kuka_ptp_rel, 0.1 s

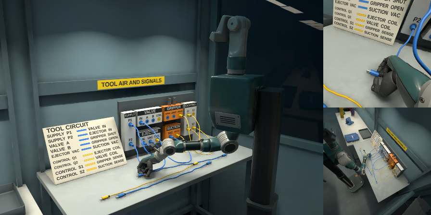R joints 16 16 -46 90 4 -51 71, 517 53 0, 4 47 -88, 98 -19 -5, 7, tips 17 32 107, 17 64 108, 6 44 74, -10 40 66, -21 39 59. Torso joints 853. Base. Camera -340 1050 661, 58 -79 -21, -81 -59 1

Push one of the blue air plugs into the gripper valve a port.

GRIP(5.0)
SET_thumb({thumb_x -0.1, thumb_y 1.4, thumb_z 0.0})
